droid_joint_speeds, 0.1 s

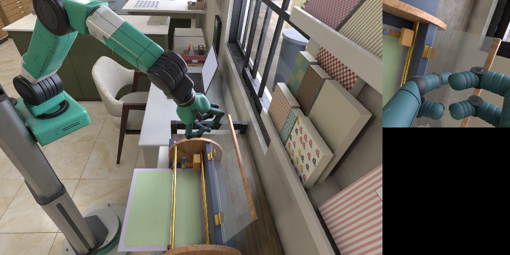R joints 72 37 77 30 49 -65, 340 -579 286, 45 -20 -87, 79 -36 49, 0, tips 0 1 146, 18 11 108, -18 11 108, -18 -11 109. Torso joints 926. Camera -83 -887 746, 56 50 -66, 69 -73 3

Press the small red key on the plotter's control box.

[-0.39, -0.30, 0.57, -0.89, -0.19, 1.27, 1.00, 0.000, 0.000, 0.000, 0.000, 0.000, 0.000, 0.000, 0.000, 0.000, 0.000, 0.000, 0.000, 0.000]
